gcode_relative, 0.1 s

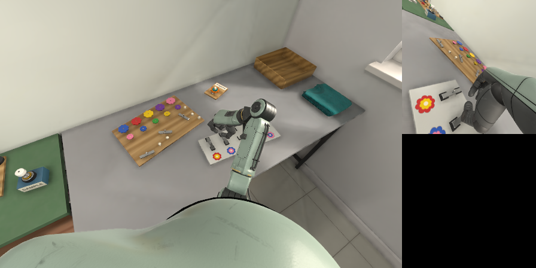R 584 152 59, 1 9 -100, 14 99 9, 5, tips 22 39 129, 24 74 131, 8 53 89, -13 48 79. Base. Head 24 54. Camera 98 29 740, 54 24 -81, 41 -91 0

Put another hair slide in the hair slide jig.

G91 G1 X-14.2 Y17.8 Z2.6 A0.0 B0.0 C-5.5 S5.5
